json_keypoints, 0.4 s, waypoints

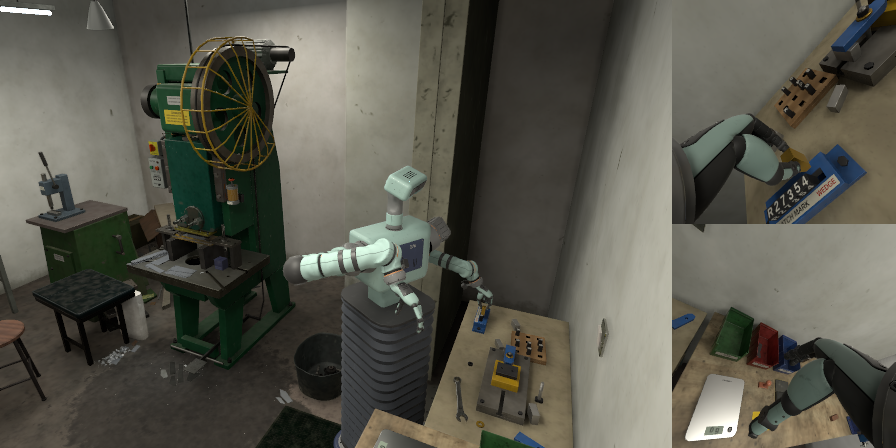R 429 -318 1374, 1 0 -100, 100 0 1, 81, tips 13 -10 103, 18 89 104, 3 90 105. L 119 475 972, -1 0 -100, -85 -52 1, 5, tips 13 -27 104, 14 -51 105, 6 -38 53. Base. Camera 1184 -1066 2083, -78 51 -37, 55 83 0
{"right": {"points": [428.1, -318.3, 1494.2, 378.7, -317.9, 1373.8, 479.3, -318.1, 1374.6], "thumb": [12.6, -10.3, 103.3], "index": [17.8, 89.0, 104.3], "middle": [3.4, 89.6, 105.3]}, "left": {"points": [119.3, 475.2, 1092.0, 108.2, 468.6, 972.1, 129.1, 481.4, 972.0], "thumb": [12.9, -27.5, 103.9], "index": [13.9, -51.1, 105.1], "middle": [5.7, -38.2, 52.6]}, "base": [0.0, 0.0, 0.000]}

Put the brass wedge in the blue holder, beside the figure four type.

{"right": {"points": [429.0, -318.1, 1494.1, 379.1, -317.7, 1374.0, 479.7, -317.9, 1374.3]}, "left": {"points": [112.2, 477.2, 1080.3, 102.6, 471.7, 960.4, 119.6, 482.1, 960.2], "thumb": [13.9, -39.3, 100.2], "index": [15.1, -39.9, 101.2], "middle": [5.6, -37.2, 53.4]}, "base": [0.5, 0.8, 0.000]}
